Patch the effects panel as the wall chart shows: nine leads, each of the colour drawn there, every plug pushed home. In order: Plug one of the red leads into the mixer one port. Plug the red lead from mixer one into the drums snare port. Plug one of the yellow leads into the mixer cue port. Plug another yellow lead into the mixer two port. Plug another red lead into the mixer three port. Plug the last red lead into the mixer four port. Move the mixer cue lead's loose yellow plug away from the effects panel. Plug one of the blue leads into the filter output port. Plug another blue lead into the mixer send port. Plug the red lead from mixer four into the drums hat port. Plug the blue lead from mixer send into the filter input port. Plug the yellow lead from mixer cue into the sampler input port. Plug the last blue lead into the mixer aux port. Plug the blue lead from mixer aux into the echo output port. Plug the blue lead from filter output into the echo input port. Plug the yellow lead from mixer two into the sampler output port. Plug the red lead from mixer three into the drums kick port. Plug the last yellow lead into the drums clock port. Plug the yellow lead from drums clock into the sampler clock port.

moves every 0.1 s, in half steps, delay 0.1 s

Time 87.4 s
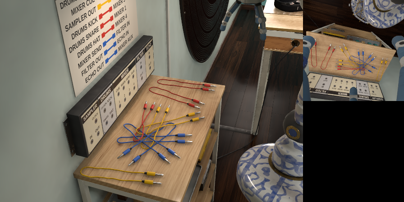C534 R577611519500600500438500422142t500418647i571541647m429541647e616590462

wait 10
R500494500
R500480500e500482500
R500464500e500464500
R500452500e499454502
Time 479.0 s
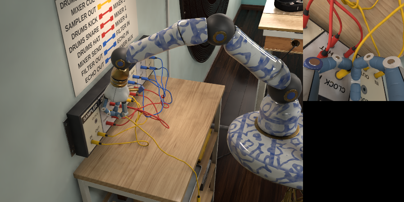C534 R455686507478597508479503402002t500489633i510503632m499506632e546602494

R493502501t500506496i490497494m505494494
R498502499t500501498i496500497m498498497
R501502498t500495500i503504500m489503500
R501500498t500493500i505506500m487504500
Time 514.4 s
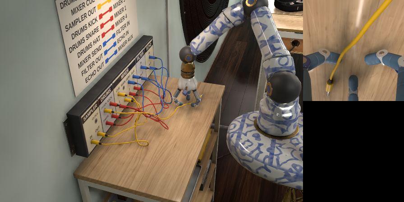C534 R531723573500600500426500567044t500469634i526515633m474515633e593609565

Rt500500499
R500498500
hold
hold
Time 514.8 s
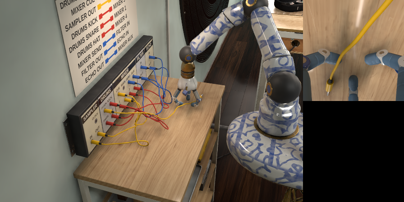C534 R531723573500600500426500567044t500470633i526515633m474515633e593609565

R500498500
hold
R500496500
R500494500
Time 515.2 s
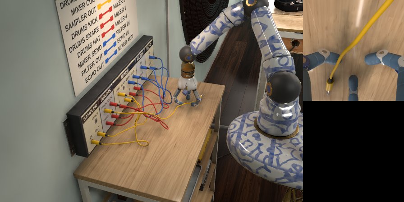C534 R531723573500600500426500567044t500469632i526515633m474515633e593609565

R500488500
R500482500500498500500
R503466502500496500500
R508452507500494500500
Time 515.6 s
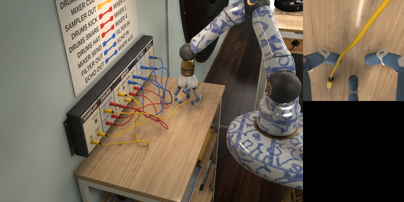C534 R531720572500600500425500567044t500469632i526515633m474515633e594608564

R514442515500494500500
R520440521500494500500
R526444526500494500500
R531448531500492500500
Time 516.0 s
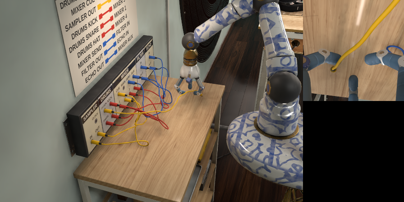C534 R534708576500600500423500563044t500469632i526515633m474515633e601603561

R532458532500492500500e532484484
R528466527
R520478521500496500500
R513486514
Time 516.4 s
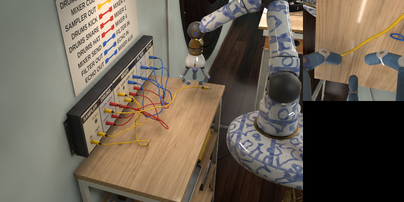C534 R540699582499600500420499560044t500469632i526515633m474515633e608599558

R505494507
hold
R500500500
hold
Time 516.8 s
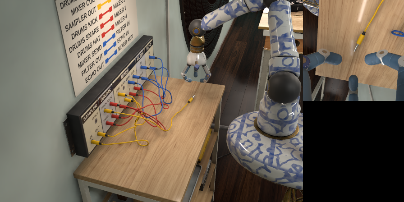C534 R541698583499600500419499559044t500469632i526515633m474515633e610599557

hold
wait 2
R494510494500498500500t500503500i495497500m505498500
R486522488500494500500t500509500i491495500m510495500
R477540480500488500500t500511500i491495500m510494500
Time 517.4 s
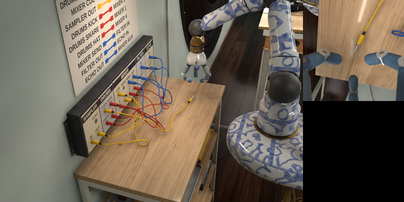C534 R541699583499600500419500559043t500470632i525514633m475514633e609599558

R469552473500484500500t500502499i497498498m502498498
R467560470500480500500t500506497i491495494m509495494
R468562471500480500500t500501500i498499500m502499500
R473562475500484500500t500502501
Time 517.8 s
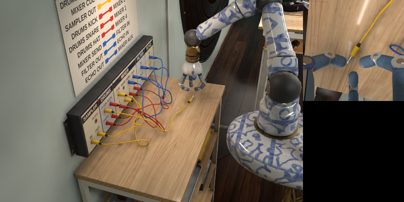C534 R535709578500600500413500550023t500479631i516509631m483509631e603604562

R477558480500488500500t500499501i501500502m499500502
R485548487t500506497i491495495m509495495
R492538491t500502501i500500501m500500501
R496526495t500503500i498499499m503499499
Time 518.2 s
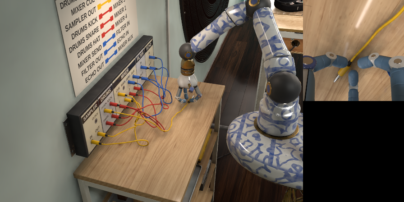C534 R531721574501600500409501542016t500482631i513507631m487507631e596611567

R498518499t500499502i505503503m495503503
Rt500499501
hold
hold
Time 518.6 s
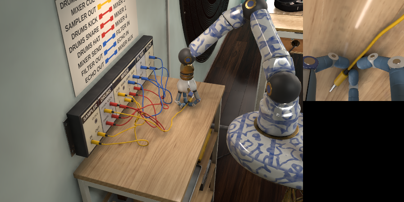C534 R530726573500600500409500542017t500483632i514508632m486508632e594613568

hold
R500500500t500506500i496498500m504497500
R500502500
Rt500505500i496497500m504497500
Rt500505500i496497500m504498500
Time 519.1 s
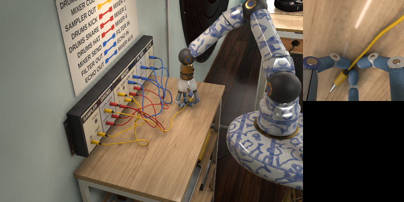C534 R530726573500600500409500542012t500487633i513508633m487507633e594613568

R500500500i496497500m504498500
Rt500505500i495497500m505497500
Rt500500499i495497499m505497499
R500500500i498499499m505496499
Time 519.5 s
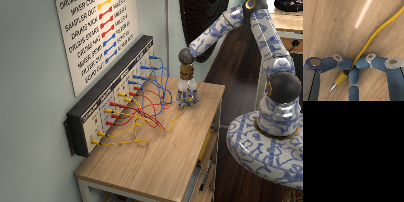C534 R530725573500600500409500542007t500490634i511506634m490506634e594613568

R500496500m506496498
R500486500m505496499
R500472500m505496499
R500464500m505496499
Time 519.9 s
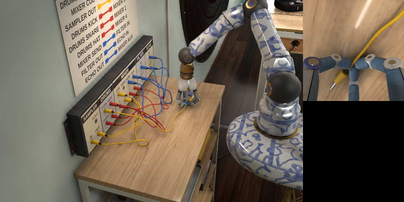C534 R530724573500600500409500542005t500487634i510506634m494504634e594612567

R502466501t500504497i496497497m504497496
R500472500t500506496i494496496m505497494
R500484500
hold
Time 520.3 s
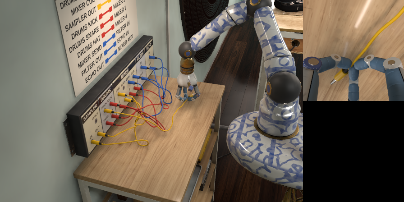C534 R530717573500600500409500542002t500488633i508505632m496503634e597609565

Rm505496496
hold
hold
hold
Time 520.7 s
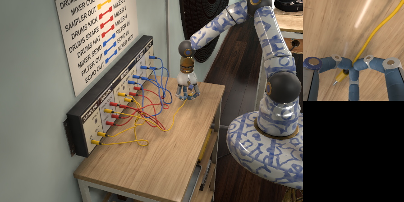C534 R530717573500600500409500542001t500488633i507504632m496504633e597609565

hold
hold
hold
hold
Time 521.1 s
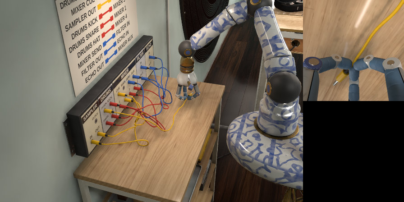C534 R530717573500600500409500542001t500488633i507504632m496504633e597609565

hold
hold
hold
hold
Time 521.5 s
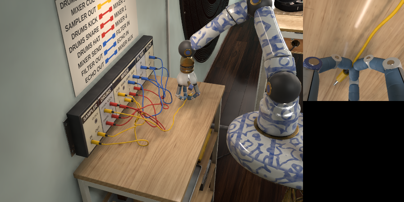C534 R530717573500600500409500542001t500488633i507504632m496504633e597609565

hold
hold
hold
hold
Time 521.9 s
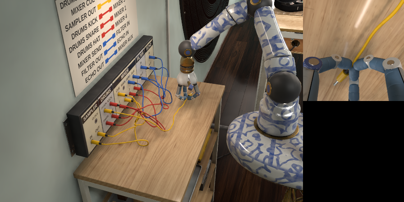C534 R530717573500600500409500542001t500488633i507504632m496504633e597609565

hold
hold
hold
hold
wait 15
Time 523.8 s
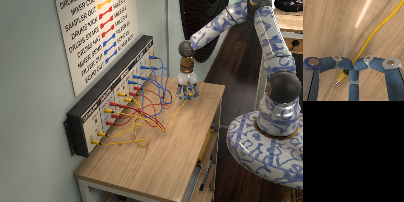C534 R530717573500600500409500542001t500488633i507504632m496504633e597609565

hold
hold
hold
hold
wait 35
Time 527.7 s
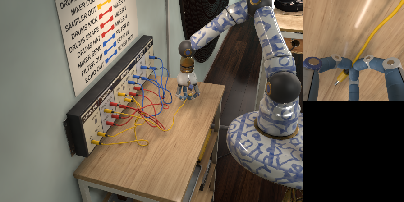C534 R530717573500600500409500542001t500488633i507504632m496504633e597609565

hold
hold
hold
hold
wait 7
